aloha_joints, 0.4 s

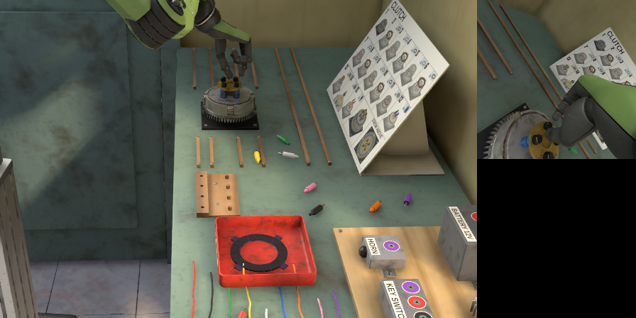R joints -4 41 88 -78 64, 382 -535 116, -20 -14 -97, 45 -89 4, 6, tips 15 31 125, 15 62 125, 6 43 74, -10 40 66. Torso joints 918. Base. Camera -1148 -604 814, 85 3 -53, 5 -100 3
[-0.074, 0.721, 1.536, -1.367, 1.121, 0.06, 0.015, 0.031, 0.125, 0.015, 0.062, 0.125, 0.006, 0.043, 0.074, -0.010, 0.040, 0.066, 0.918, 0.000, 0.000, 0.000]

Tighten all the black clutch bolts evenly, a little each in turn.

[-0.060, 0.707, 1.496, -1.343, 1.133, 0.07, 0.015, 0.032, 0.124, 0.015, 0.062, 0.126, 0.007, 0.043, 0.074, -0.010, 0.040, 0.066, 0.918, 0.000, 0.000, 0.000]
